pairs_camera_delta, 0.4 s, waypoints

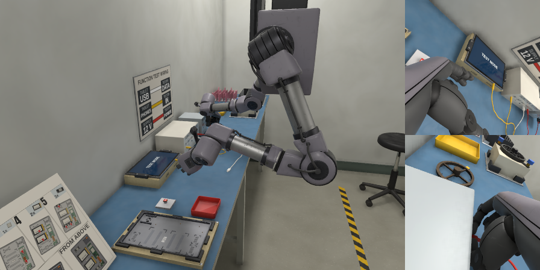R 46 -56 1861, -14 90 40, 53 -27 80, 0, tips 15 35 108, 22 55 109, 5 45 64, -12 43 57, -28 40 52. L -34 70 1107, 24 -12 96, 80 -53 -27, 96, tips 15 12 123, 26 -105 124, 5 -106 125, -16 -106 122, -40 -102 103. Base. Camera 1440, -3 -94 -35

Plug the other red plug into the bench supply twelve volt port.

R: position x=-6 y=-2 z=+1 rotation rx=+0.1 ry=+2.5 rz=+0.9 grip=+1 thumb thumb_x=+2 thumb_y=+9 thumb_z=-3 index index_x=-1 index_y=-8 index_z=-5 middle middle_x=+0 middle_y=+0 middle_z=+0 ring ring_x=+0 ring_y=-1 ring_z=+0 little little_x=+0 little_y=+0 little_z=-1 | L: position x=+0 y=-1 z=+1 thumb thumb_x=+0 thumb_y=+0 thumb_z=+0 | base forward=+0 left=+0 turn_left=+0.0
